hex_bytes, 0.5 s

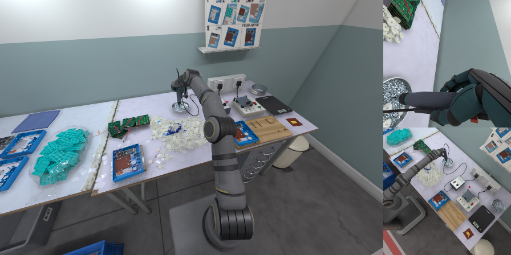R -80 403 727, 12 82 57, -92 -13 38, 32, tips 13 14 105, 20 59 106, 6 59 106. Base. Head -17 45. Camera 573, 0 71 71, 100 0 0

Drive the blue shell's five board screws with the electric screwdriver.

800800800800800800C8B800800800800800800800800800800800800800800
